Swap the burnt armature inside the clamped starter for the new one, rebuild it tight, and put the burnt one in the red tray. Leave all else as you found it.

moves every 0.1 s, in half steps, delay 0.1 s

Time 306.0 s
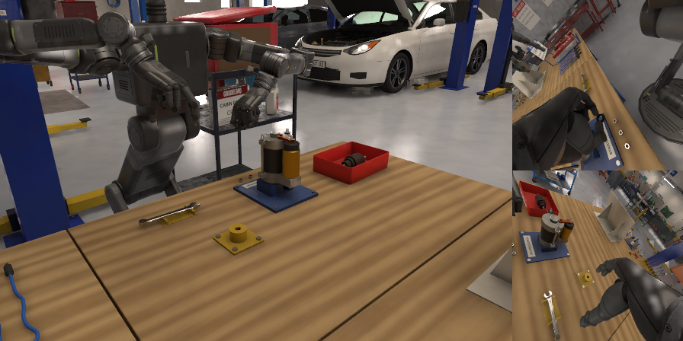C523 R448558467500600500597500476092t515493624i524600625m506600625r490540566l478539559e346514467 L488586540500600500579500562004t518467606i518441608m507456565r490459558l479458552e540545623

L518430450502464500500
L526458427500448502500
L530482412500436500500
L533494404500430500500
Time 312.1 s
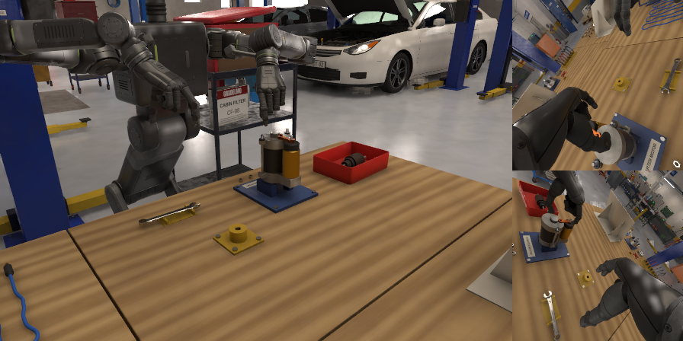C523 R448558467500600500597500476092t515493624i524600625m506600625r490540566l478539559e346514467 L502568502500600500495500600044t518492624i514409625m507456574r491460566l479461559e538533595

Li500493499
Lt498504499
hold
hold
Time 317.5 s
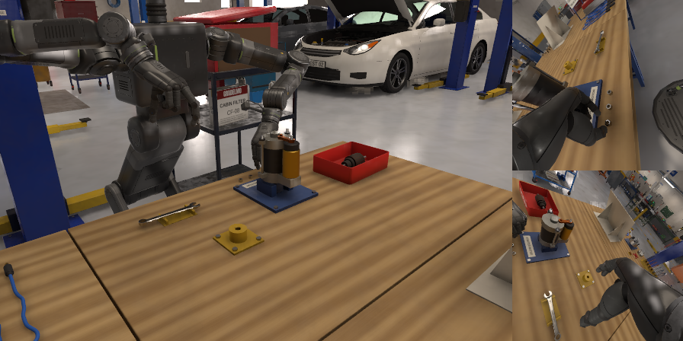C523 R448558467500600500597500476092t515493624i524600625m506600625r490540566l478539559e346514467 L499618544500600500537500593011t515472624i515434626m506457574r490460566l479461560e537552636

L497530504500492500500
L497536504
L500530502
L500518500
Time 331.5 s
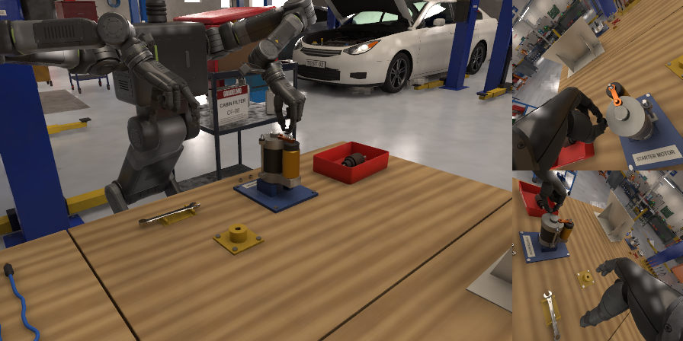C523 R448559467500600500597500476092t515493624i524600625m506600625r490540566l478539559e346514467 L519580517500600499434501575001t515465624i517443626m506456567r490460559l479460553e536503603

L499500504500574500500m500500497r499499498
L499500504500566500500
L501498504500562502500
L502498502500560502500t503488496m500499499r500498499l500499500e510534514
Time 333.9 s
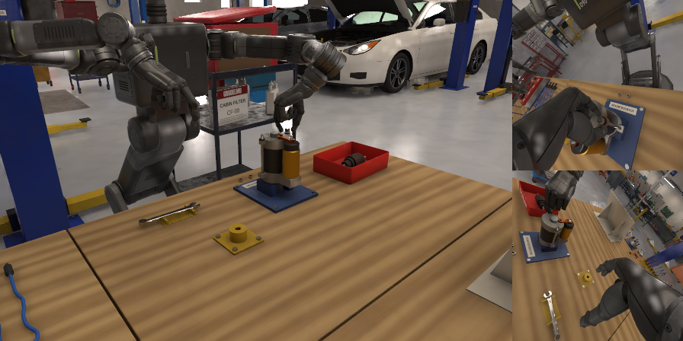C523 R448559467500600500597500476092t515493624i524600625m506600625r490540566l478539559e346514467 L519580517499600501600501497010t515471624i515434626m506457568r490459560l478459555e536531588

L501498506498388500500m500500502r500499504l501501503
L499498504498388500500m500500502e519478600
L498498502498398502500m500500502r500500502l500500501e510462579
L498496500498410500500m500500502r500501501l500500501
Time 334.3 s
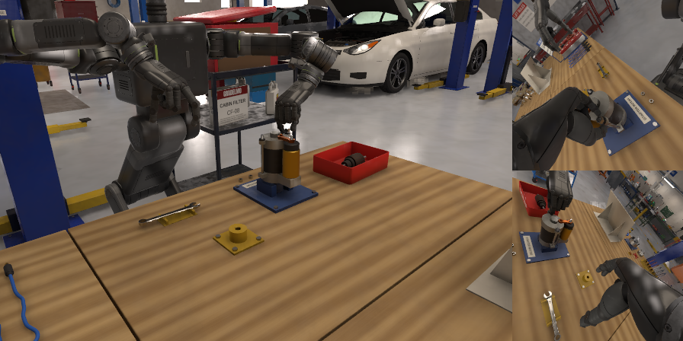C523 R448558468500600500597500476092t515493624i524600625m506600625r490540566l478539559e346514467 L520580517499600501576500565010t515471624i515434626m506457571r490458564l479461559e541529607

L498496502498416500500m500500502
Re500502500 L497500504500424502500r500501501e498456524
L500498502498430502500m500499502
L500498502500432500500e493456493
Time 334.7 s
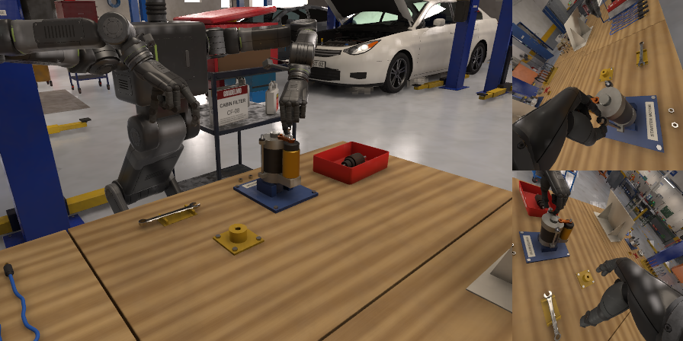C523 R448559467500600500597500476092t515493624i524600625m506600625r490540566l478539559e346513467 L519580517499600499524501597010t515471624i515435626m506458573r490459566l478461560e541519616

L498498502500428500500
L498498500500426500500
L500498500498424500500
L500498500500410500500e493496440
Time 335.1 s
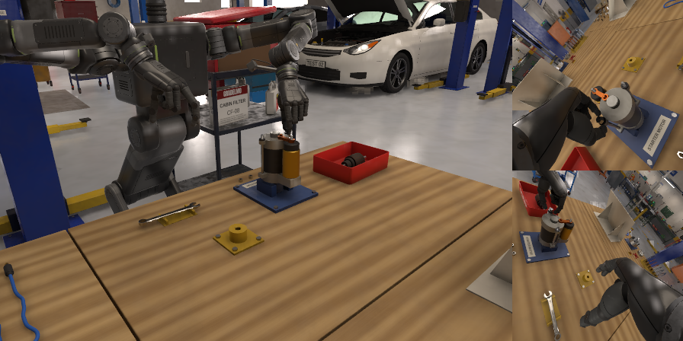C523 R448558467500600500597500476092t515493624i524600625m506600625r490540566l478539559e346514467 L519580518499600499481501598010t515471624i515435626m506457574r490460566l479461560e540513614

L500498500500392500500
L500496500500384500500e478488397
L500498500500384498500
L500498500500384498500e464504393
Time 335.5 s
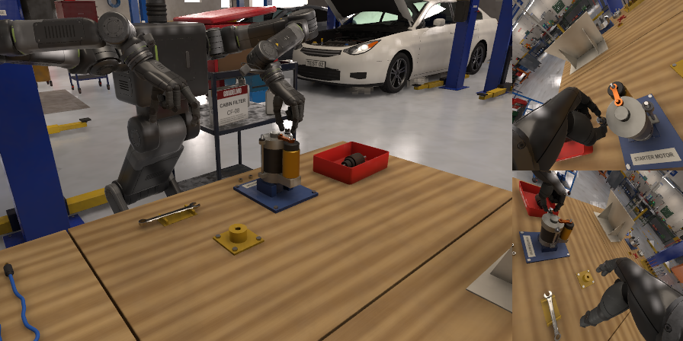C523 R448558467500600500597500476092t515493624i524600625m506600625r490540566l478539559e346514467 L519580517500600498417501555010t515471624i515435626m506457574r490460566l479461560e538512598

L498500502502382500500e455494398
L499498504502384500500e444466406
L499498504502386500500t500499501i500504500e440460418
L500496502500384500500t499497501i500506500e452490432
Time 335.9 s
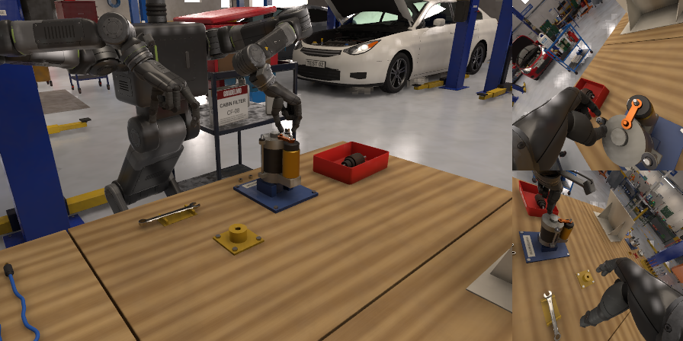C523 R448559467500600500597500476092t515493624i524600625m506600625r490540566l478539559e346514467 L519580517502600499403501475010t515471624i515435626m506457574r490460566l479461560e529510578

L500498502500390500500t500496500i501507499e460502445
L500498502500432500500t500494500i501507500
L500498502500474500500t500494500i500501500
L499498504
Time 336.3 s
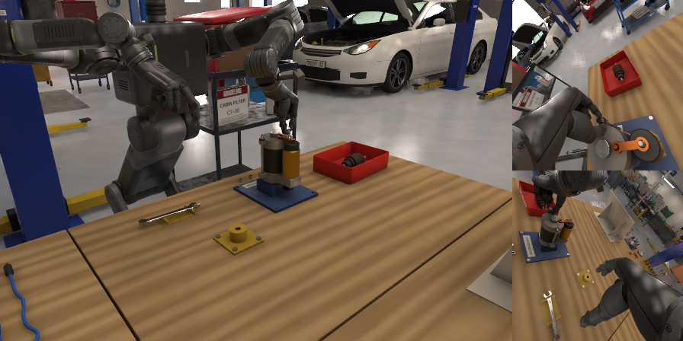C523 R448559467500600500597500476092t515493624i524600625m506600625r490540566l478539559e346514467 L519580517502600501443502418004t515467625i516440626m506457574r490460566l479461560e520508567

L499498504500508502500t500497499i501507498
L499500504500548500500t501492497i502512497m500500498r500500498l500500499e506482515
L501500504500590500500t501487495i503517494m500500497r500500497l501500497
L499498504500612500500t501485495i503517494m500500497
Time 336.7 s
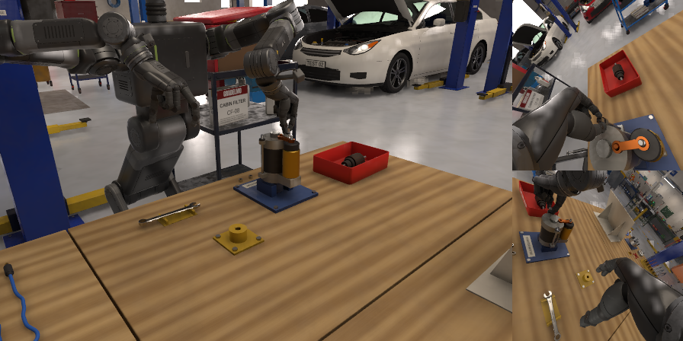C523 R448559467500600500597500476092t515493624i524600625m506600625r490540566l478539559e346514467 L519580517502600501434502425001t515465625i516441626m506456574r490460566l478461559e521507568

L500498502500614500500m500500497r500500497l501499497
L500498502500614500500m500500497r500500497l501500497
L500498502500614502500m500500497l500500498
L499498504500614502500m500500497r500500497l500500498e539490597
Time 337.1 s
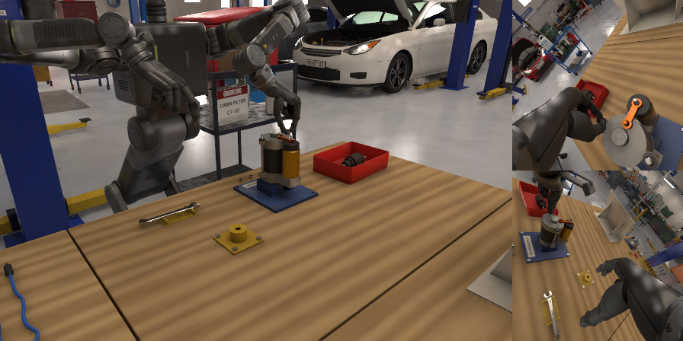C523 R448558467500600500597500476092t515493624i524600625m506600625r490540566l478539559e346514467 L519580517502600500400502497001t515465625i517443626m506456570r490460562l479460556e527501581

L499498504498614502500
L499498504498616500500t502485495m500500497r500499497l500499498e532504606
L499498504498612500500
L499498504500594500500m500500497l500499498
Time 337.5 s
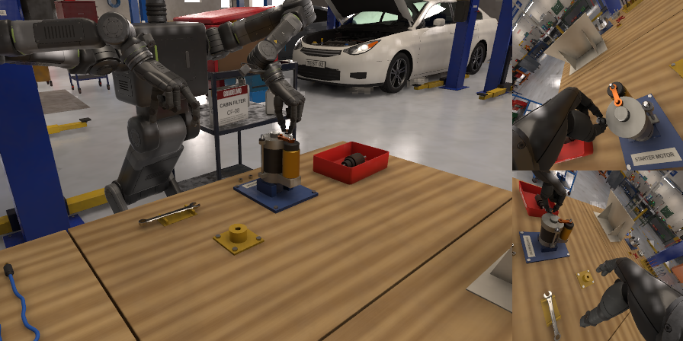C523 R448558467500600500597500476092t515493624i524600625m506600625r490540566l478539559e346514467 L519580517500600499431501572001t515465624i517442626m506456567r490460559l479460553e535501601

L499498504500576502500r499499498
L500498502500566502500e500494524
L502498502500562502500m500499498r499499499l500499499
L502498502500558502500e510526516
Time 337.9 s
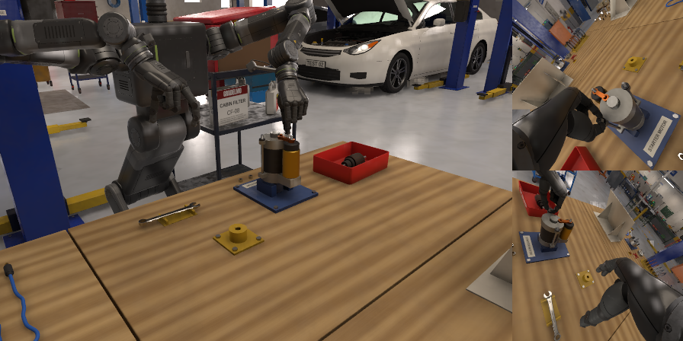C523 R448559467500600500597500476092t515493624i524600625m506600625r490540566l478539559e346514467 L519580517500600499485501599000t514464624i517442626m506456564r490459556l478459551e537502612

L502498502500556500500e519562519
L502498502500558500500e520582511
L502498502500564500500e518590501
L500498502500576500500e511596481
